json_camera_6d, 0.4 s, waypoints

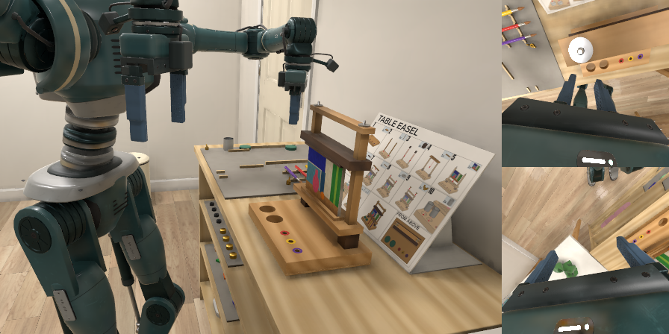R -130 -64 565, -4 94 33, 25 -31 92, 110. L 110 -125 998, -4 95 32, -19 31 -93, 35. Base. Camera 483, 4 -94 -33
{"right": {"position": [-0.130, -0.064, 0.565], "rotation": [-0.967, -0.117, 0.228, 0.254, -0.311, 0.916], "gripper": 0.110}, "left": {"position": [0.110, -0.125, 0.998], "rotation": [0.981, 0.096, -0.166, -0.188, 0.309, -0.932], "gripper": 0.035}, "base": [0.000, 0.000, 0.000]}

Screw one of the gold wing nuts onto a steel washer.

{"right": {"position": [-0.130, -0.064, 0.565], "rotation": [-0.967, -0.116, 0.228, 0.254, -0.310, 0.916], "gripper": 0.110}, "left": {"position": [0.109, -0.093, 1.139], "rotation": [0.975, 0.105, -0.198, -0.221, 0.305, -0.926], "gripper": 0.035}, "base": [0.000, 0.000, 0.000]}
